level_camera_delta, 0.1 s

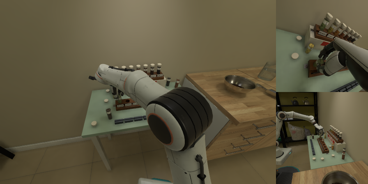R -139 514 605, -2 100 2, 33 -1 94, 33, tips 21 39 177, 34 94 178, 9 94 177, -14 60 81, -31 59 73. Base. Head 7 38. Camera 614, 0 62 78, 100 0 0

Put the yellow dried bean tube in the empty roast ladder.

R500500500500500500508t501496500i500503500m500503500r500499505l501498507 B500500500
